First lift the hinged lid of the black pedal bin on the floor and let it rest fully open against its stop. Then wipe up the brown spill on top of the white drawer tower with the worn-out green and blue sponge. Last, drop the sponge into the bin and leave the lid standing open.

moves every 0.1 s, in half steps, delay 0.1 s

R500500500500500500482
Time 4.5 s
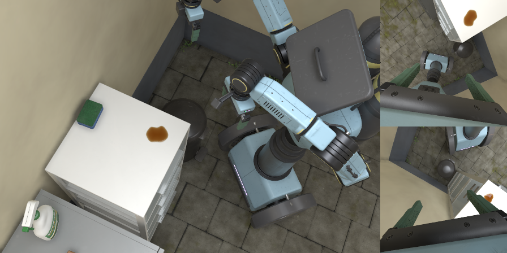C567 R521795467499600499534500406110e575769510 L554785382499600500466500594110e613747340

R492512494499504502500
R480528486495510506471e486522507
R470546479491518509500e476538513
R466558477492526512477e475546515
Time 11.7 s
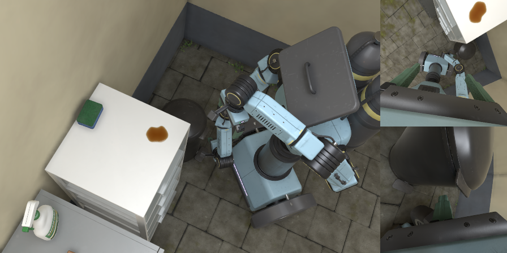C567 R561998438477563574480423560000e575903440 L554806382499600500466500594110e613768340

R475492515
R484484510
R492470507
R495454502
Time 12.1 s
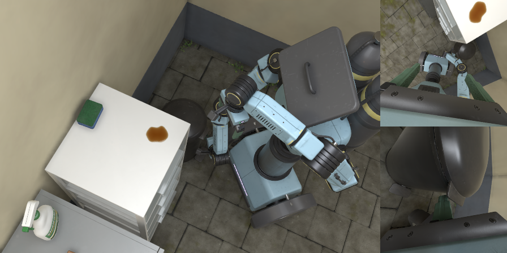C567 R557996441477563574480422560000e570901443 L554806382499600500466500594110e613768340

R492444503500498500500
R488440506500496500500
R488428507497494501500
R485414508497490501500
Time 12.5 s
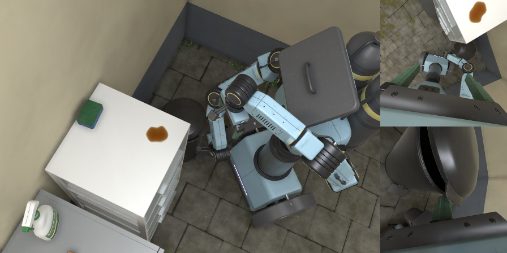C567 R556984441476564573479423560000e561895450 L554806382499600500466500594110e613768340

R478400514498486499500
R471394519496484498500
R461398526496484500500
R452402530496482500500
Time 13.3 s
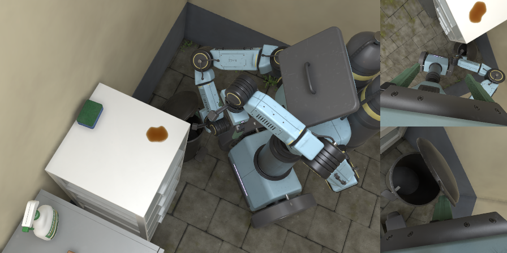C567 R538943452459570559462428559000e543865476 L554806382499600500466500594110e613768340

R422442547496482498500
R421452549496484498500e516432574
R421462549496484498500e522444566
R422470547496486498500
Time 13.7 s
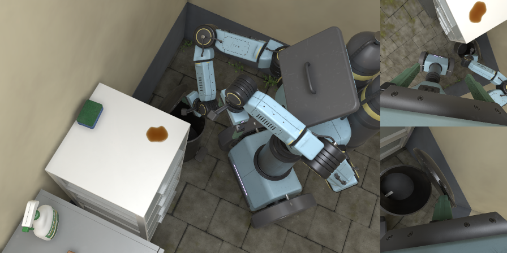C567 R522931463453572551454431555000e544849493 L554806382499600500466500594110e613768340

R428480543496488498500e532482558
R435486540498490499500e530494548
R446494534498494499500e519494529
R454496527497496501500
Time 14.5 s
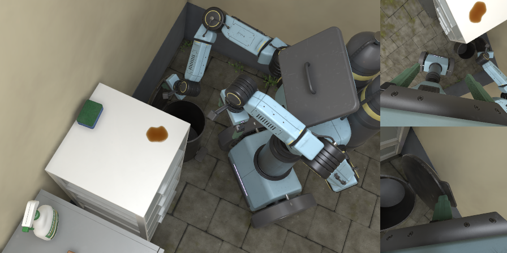C567 R500927477449574543447433552000e553842508 L554806382499600500466500594110e613768340

hold
hold
R500500500
hold
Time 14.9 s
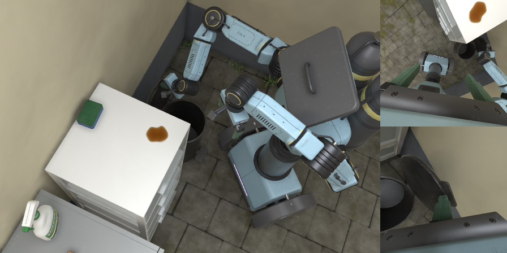C567 R499927478449574543447433552000e553842509 L554806382499600500466500594110e613768340

R501496498
R501478489498506504500
R497454479494512508500
R490430469488514512500
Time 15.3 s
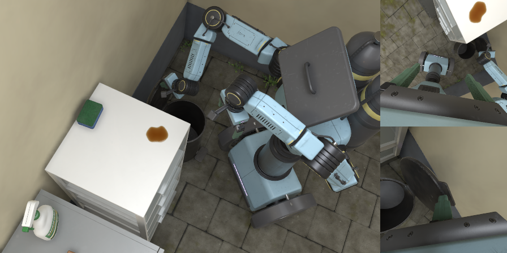C567 R499923476449574544449433554000e553842509 L554806382499600500466500594110e613768340

R482412467484514515500
R474400466481514517500e505468509
R471396464480512519500e506466507
R468394465478510518500e505468504
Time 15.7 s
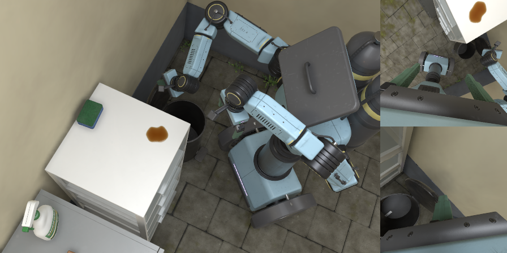C567 R495904469444573540463435567000e554837510 L554806382499600500466500594110e613768340

R465394466478508518518e504470502
R462396469476510517500
R462396469476510517535
R460398468477510516500
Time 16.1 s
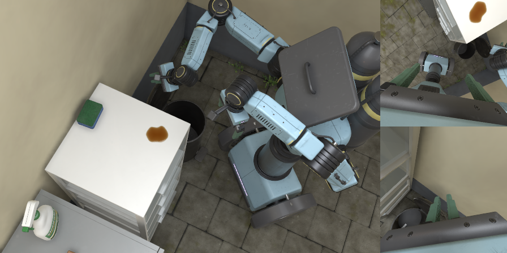C567 R487881462437571532477444579023e555830511 L554806382499600500466500594110e613768340

R457398464477510516525
R454400461477514516500e484466473
R453402460476516517523e479464461
R450410452475518515500e474468452
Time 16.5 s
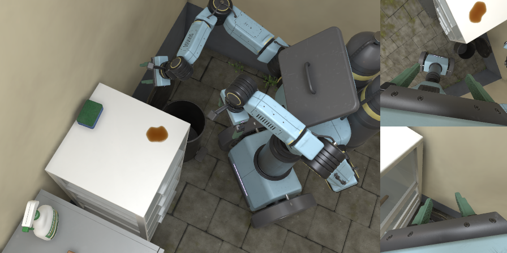C567 R478859455431568526491456590062e553824507 L554806382499600500466500594110e613768340

R447420444475520515523e469468439
R443434429476522513500
R442452417478522514523
R443470406480520515500
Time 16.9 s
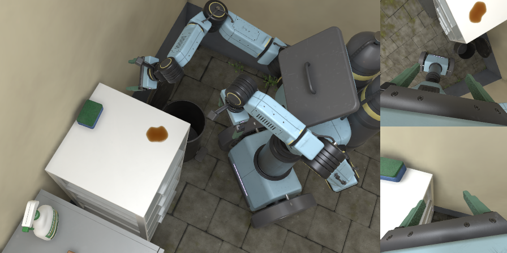C567 R466843441428565524509474596098e546817494 L554806382499600500466500594110e613768340

R444484403482516516500
R448490400483512516500
R452494402485510517500
R456494411487506518500
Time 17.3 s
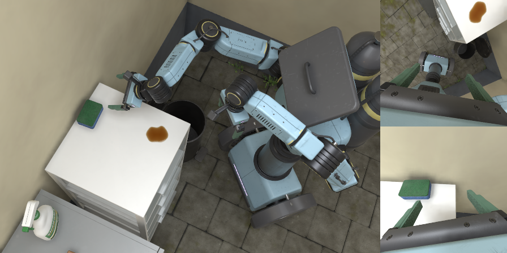C567 R454839421424561525522488597110e539816471 L554806382499600500466500594110e613768340

R462496422488504516500
R471496440491502514500
R478498454493502510500
R488498474
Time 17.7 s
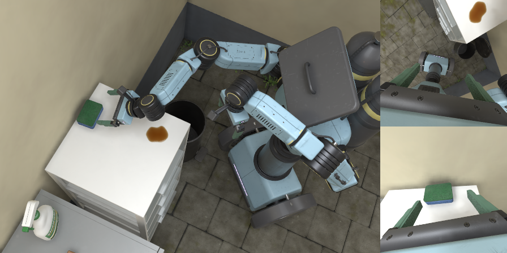C567 R447838406419554523526499596110e537818453 L554806382499600500466500594110e613768340

hold
hold
hold
R484510501
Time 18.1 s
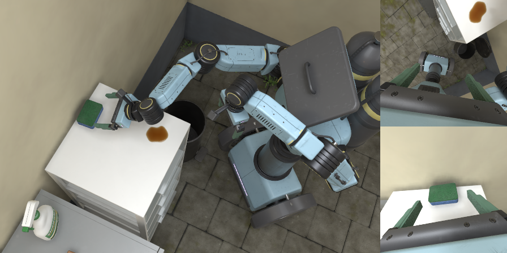C567 R446838404419554523527500596110e537818449 L554806382499600500466500594110e613768340

R469522501501498503500
R458536500
R454540503
R459538503
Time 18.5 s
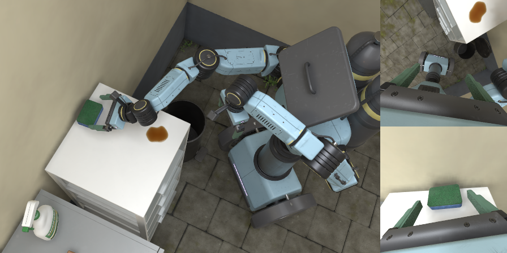C567 R439843404418553522526500597110e537822445 L554806382499600500466500594110e613768340

R468534502
R476528504500498500500
R483520503
R492512503
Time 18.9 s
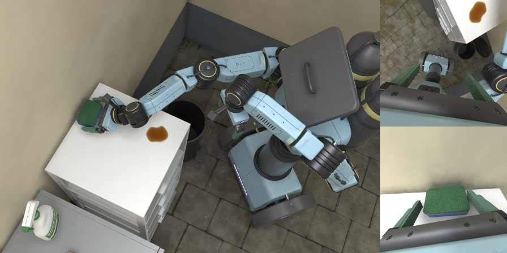C567 R433850405418553522525500597110e538827437 L554806382499600500466500594110e613768340

hold
hold
R500498500500500500460
R500498500500500500460
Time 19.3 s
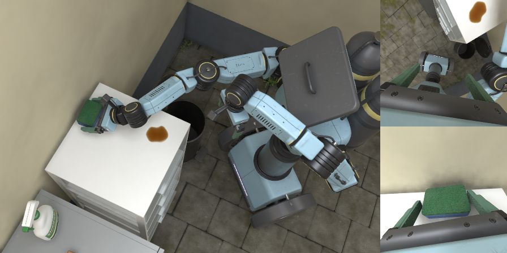C567 R432851405418553521525500597110e538828436 L554806382499600500466500594110e613768340

R500500500500500500460
R500500500500500500473
hold
hold
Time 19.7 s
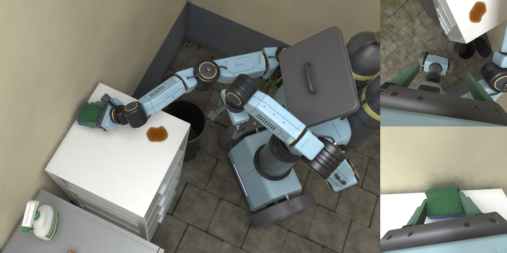C567 R432851405418553521525500597070e538828436 L554806382499600500466500594110e613768340

hold
hold
R513484500
R527466499500498500500
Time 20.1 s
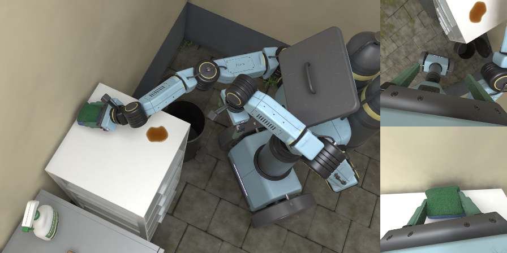C567 R433850405418553521525500597070e538827438 L553806382499600500466500594110e613768340

R542462500500488500500
R552472498500478500500
R558484499498470499500
R560494495498466499500e501486600
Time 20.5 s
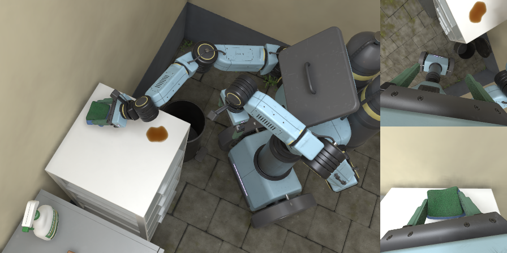C567 R442844404416552512514500599069e536822452 L554806382499600500466500594110e613768340

R563502492498462499500e506490594
R563504492501462498500
R563504492501462498500
R563502492498460499500
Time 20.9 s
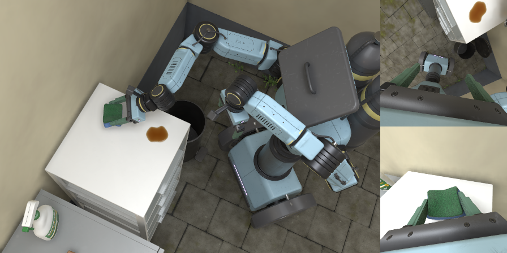C567 R455844403416552489487500599069e538820472 L554806382499600500466500594110e613768340

R563502492498460499500
R565504493501462498500
R563504492501462498500
R563502492498462499500
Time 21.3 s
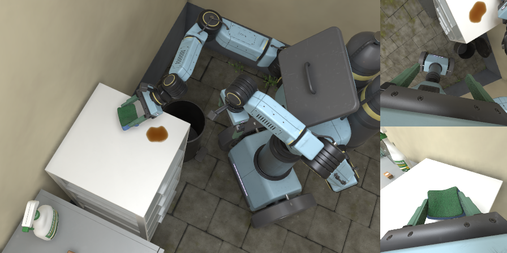C567 R471844401423553463457500590069e543823489 L554806382499600500466500594110e613768340

R558502494498466499500
R551502495500470500500
R541502497500476500500e517496530
R532502498501482498500e512496521
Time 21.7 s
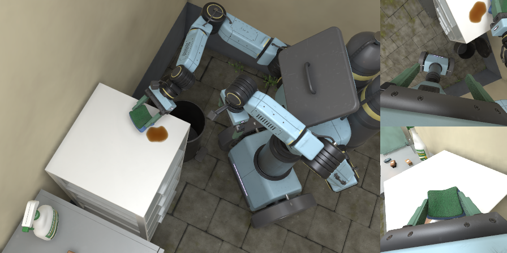C567 R481845400432552448439500579069e546824496 L554806382499600500466500594110e613768340

R521500499501488498500
hold
hold
hold
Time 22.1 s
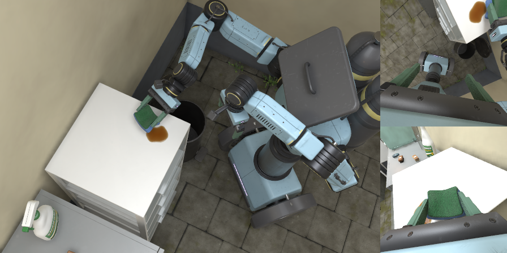C567 R484845400436553444434500575069e547824499 L554806382499600500466500594110e613768340

R508520506
R515536514500498500500
R518536509
R518526495
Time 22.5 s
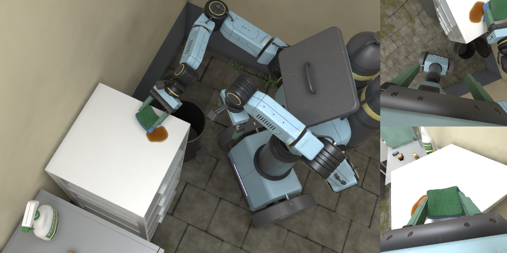C567 R486849401437553443433500574070e548826501 L554806382499600500466500594110e613768340

R526518483
R534510476
R540508463
R545506453e482492467
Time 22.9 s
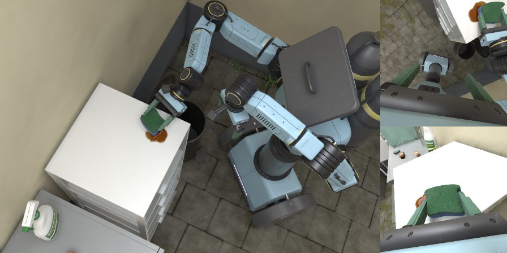C567 R492851398436552443433500575070e548827501 L554806382499600500466500594110e613768340

R550506446e480488462
R553506443
R546504445
R537504447
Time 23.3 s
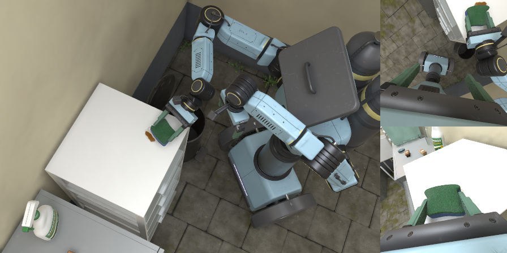C567 R501852387436552443433499575070e544825494 L554806382499600500466500594110e613768340

R519506451
R499504455
R479504470
R465506485e496496485
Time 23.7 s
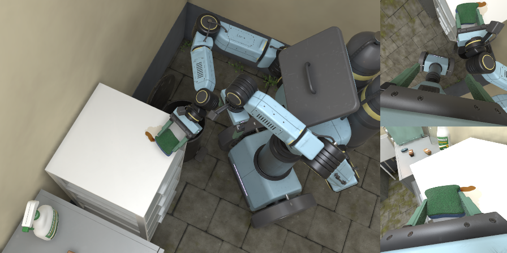C567 R504852377437553443433500574070e540825484 L554806382499600500466500594110e613768340

R456506508
R451504528
R447506546
R446506554
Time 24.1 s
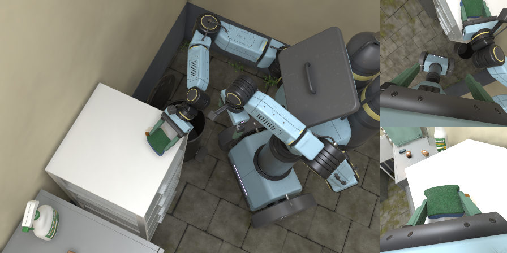C567 R495852380437553443433500574070e540825485 L554806382499600500466500594110e613768340

R447506555
R450504554e515498534
R454502549
R461498544
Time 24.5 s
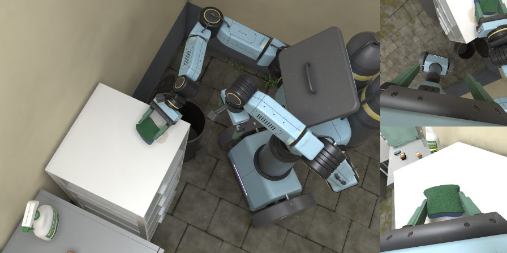C567 R485851391437552443433500574070e543826493 L554806382499600500466500594110e613768340

R469488536
R474474532
R480466524
R486464515
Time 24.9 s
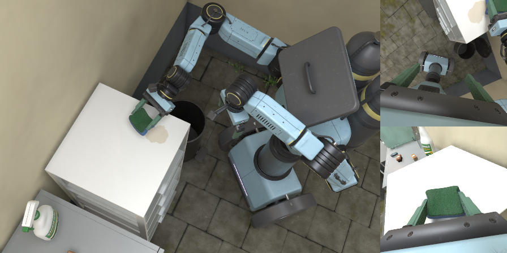C567 R479848399437553443433500574069e546825497 L554806382499600500466500594110e613768340

R494478508
hold
R500498500
hold
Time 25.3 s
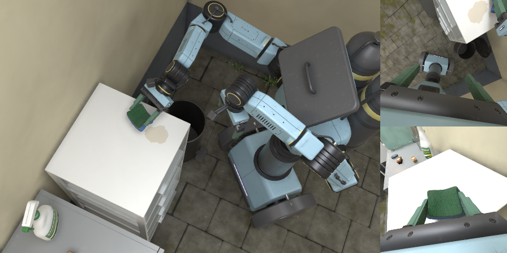C567 R478844400437553443433500574069e547824498 L554806382499600500466500594110e613768340

hold
hold
R509488518
R521476539504502500500
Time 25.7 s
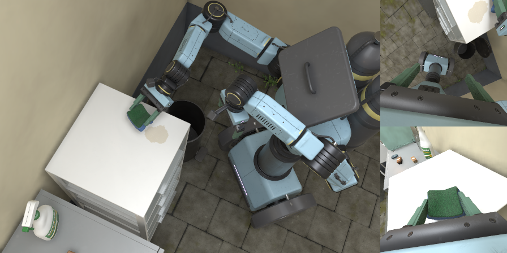C567 R478844401437553443433500574069e546824498 L553806382499600500466500594110e613768340

R532468564507502499500
R541472577510502498500
R549492588511502496500e552498567
R553516589509500495500
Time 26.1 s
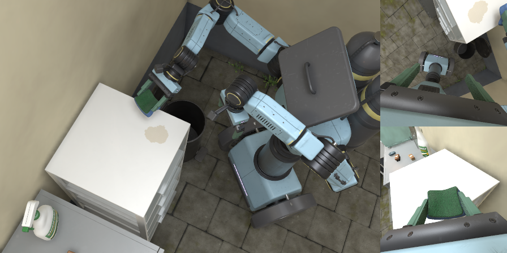C567 R486838414436556447434496575069e553822507 L554806382499600500466500594110e613768340

R553548580507500494500
R546574566508500493500
R539592552508500493500
R533598542506498492500
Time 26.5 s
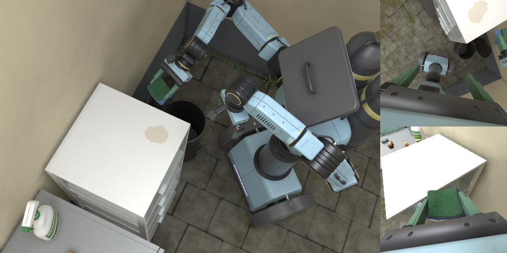C567 R497849430439562451434495575069e565827521 L554806382499600500466500594110e613768340

R530604534504496491500
R527608526504496491500
R525608521506496492500
R524610520506496492500
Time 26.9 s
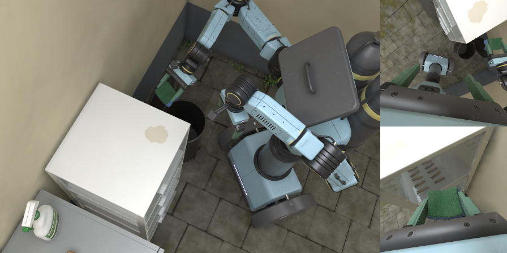C567 R503872437444567452432496573069e573834527 L554806382499600500466500594110e613768340

R525608518506496492500
R523608517506494492500
R523608517506494492500
R523610517507492490500
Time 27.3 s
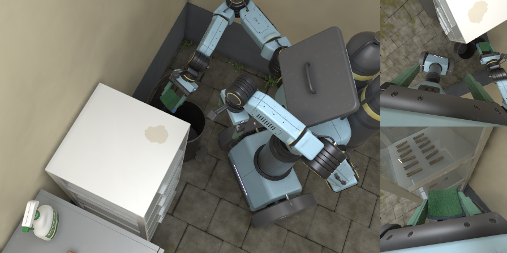C567 R508896441450573453429497571069e575838528 L554806382499600500466500594110e613768340

R525610516507492490500e484510492
R525606518509492491500e480510486
R525606521509490491500e477516483
R529610523510490489500
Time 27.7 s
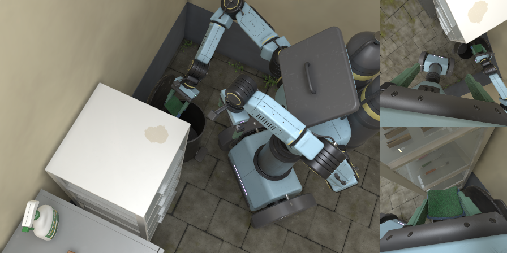C567 R513919445458578454425498566069e572841526 L554806382499600500466500594110e613768340

R528606524509490491500
R528604524509490491500
R529606527507490490500
R529604527506492492500
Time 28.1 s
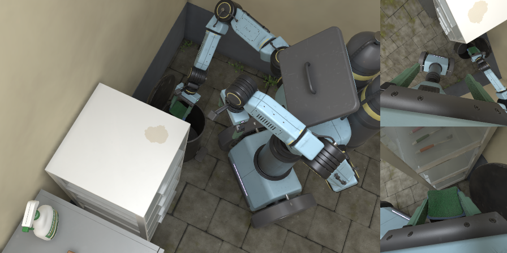C567 R519943450467584457420500560069e567846522 L554806382499600500466500594110e613768340

R530600525505494494500
R528596524503494493500
R524584520503496495500
R519570516502498496500
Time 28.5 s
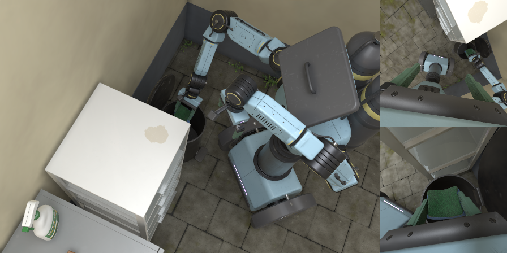C567 R525964455474587458417503556069e564855517 L554806382499600500466500594110e613768340

R516554512501498498500
R509538509
R504520506501500498500
R501506503
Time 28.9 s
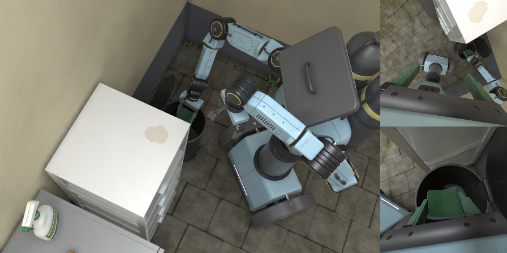C567 R528975457476587458416504555069e564863514 L554806382499600500466500594110e613768340

hold
hold
R500500500500500500535
hold
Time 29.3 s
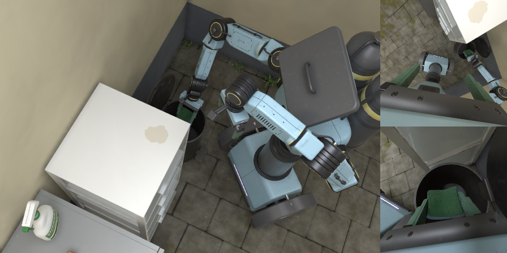C567 R528975457476588458416504555071e563863513 L554806382499600500466500594110e613768340

hold
hold
R501496498500500500505
R501484489
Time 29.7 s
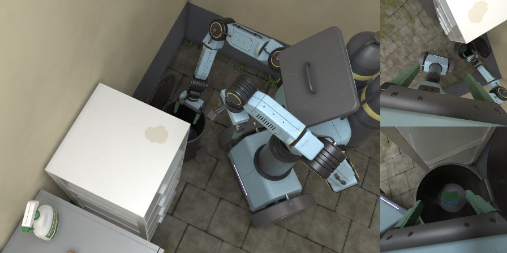C567 R528975457476588458416504555109e563863513 L554806382499600500466500594110e613768340

R502468477
R506454465
R506442459
R505438456
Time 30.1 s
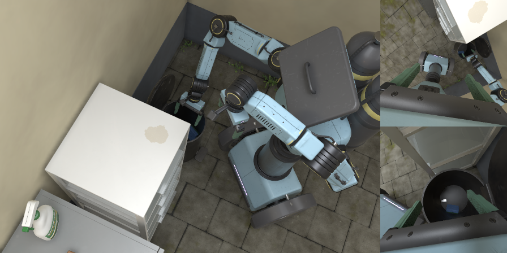C567 R529967452476588458416504555109e564861515 L554806382499600500466500594110e613768340

R506438454
R506444459
R507454466
R504462473
